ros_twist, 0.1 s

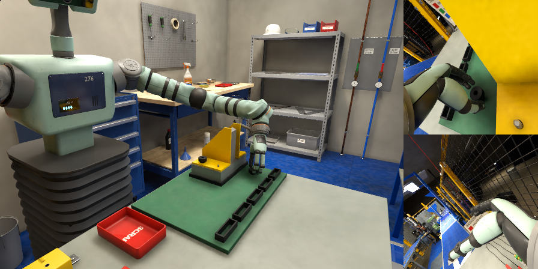R 387 -234 523, 82 57 -8, 57 -82 -2, 81, tips 13 -10 103, 18 89 104, 3 90 105. L 601 280 37, -14 -11 -98, -63 77 0, 38, tips 13 -14 104, 18 -65 106, 3 -65 105. Base. Camera 880 -461 401, -53 80 -30, 83 55 0

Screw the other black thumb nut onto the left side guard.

right_twist: {linear: {x: 0.000, y: 0.000, z: 0.000}, angular: {x: 0.00, y: 0.00, z: 0.00}}
right_gripper: {position: 0.081}
right_thumb: {thumb_x: 0.000, thumb_y: 0.000, thumb_z: 0.000}
right_index: {index_x: 0.000, index_y: 0.000, index_z: 0.000}
right_middle: {middle_x: 0.000, middle_y: 0.000, middle_z: 0.000}
left_twist: {linear: {x: -0.003, y: 0.001, z: -0.005}, angular: {x: 0.00, y: 0.00, z: 0.00}}
left_gripper: {position: 0.039}
left_thumb: {thumb_x: 0.000, thumb_y: 0.000, thumb_z: 0.000}
left_index: {index_x: 0.000, index_y: 0.000, index_z: 0.000}
left_middle: {middle_x: 0.000, middle_y: 0.000, middle_z: 0.000}
cmd_vel: {linear: {x: 0.000, y: 0.000}, angular: {z: 0.00}}
